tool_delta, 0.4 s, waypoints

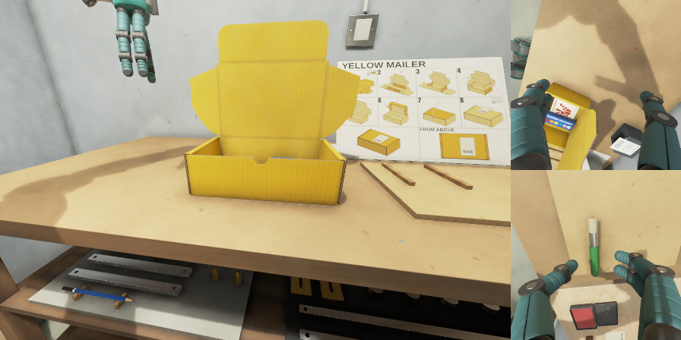R 529 81 245, 1 100 0, 23 0 97, 52, tips 0 -35 145, 12 35 146, -12 34 146. L -225 -50 441, 0 100 0, -29 0 96, 126, tips 0 75 145, 12 -74 147, -12 -74 146. Base. Head 10 20. Camera 159, 0 34 94, 100 0 0

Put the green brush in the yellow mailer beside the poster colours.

R500499537500500498486t500508500i500494500m500493500 L500500500t500499500i500500500m500500501 B500500500
